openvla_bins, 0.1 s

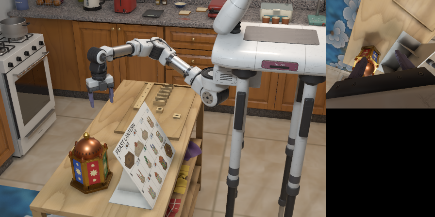R -274 -29 1837, 2 87 49, 88 -25 41, 80. Base. Camera 1181, -2 -87 -49

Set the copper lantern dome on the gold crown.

done
